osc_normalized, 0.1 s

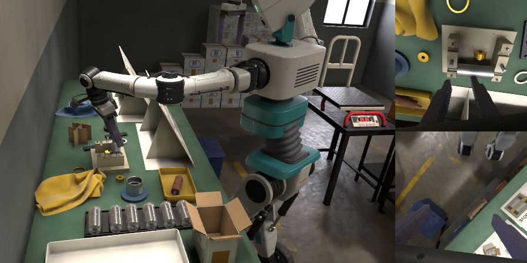R 420 -133 397, 0 0 -100, 0 100 0, 128. L 341 566 108, -17 -29 -94, 96 -28 -9, 40. Base. Camera -694 1315 769, 59 -68 -43, -72 -68 9

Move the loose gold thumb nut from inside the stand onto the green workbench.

[0.000, 0.000, 0.000, 0.000, 0.000, 0.000, -1.00, 0.115, 0.034, -0.005, -0.035, -0.027, -0.093, 0.37, 0.000, 0.000, 0.000]
